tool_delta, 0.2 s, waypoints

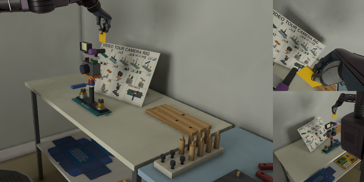R -152 234 1453, 0 100 -1, 79 0 61, 0, tips 13 34 105, 20 45 106, 5 44 105, -9 36 47, -18 35 43. Base. Camera 636, 1 34 94, 100 -3 0

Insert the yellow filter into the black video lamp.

R506499492500500500501t503518493i497491496m499492496r500499500l500500500 B500500500
